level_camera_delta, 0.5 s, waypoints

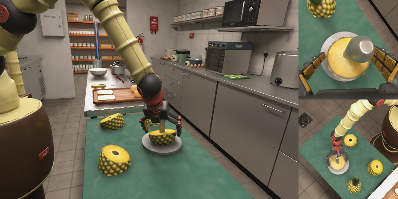R 70 391 693, 24 87 43, 96 -14 -25, 132. Camera 1299, 1 33 94, 100 -2 0

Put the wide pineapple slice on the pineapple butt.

R477446478499512501500
